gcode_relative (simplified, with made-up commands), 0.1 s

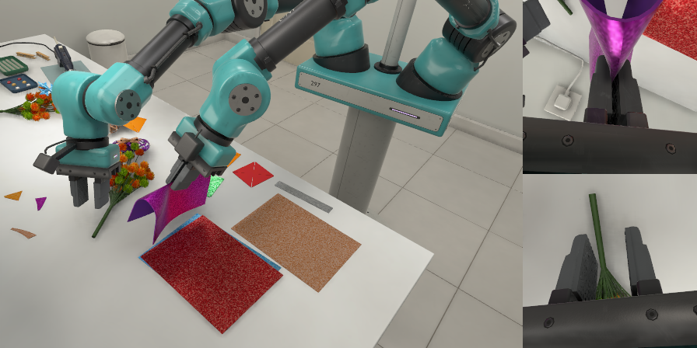R 910 -249 796, 31 18 -93, 50 -87 0, 28. L 831 -94 867, 48 -32 -82, 12 95 -30, 3. Camera 1179 277 1286, -67 -40 -62, -55 83 6

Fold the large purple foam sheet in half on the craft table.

T2 G91 G1 X-6.1 Y-10.3 Z-1.2 A-3.6 B-0.1 C1.2 S0.0
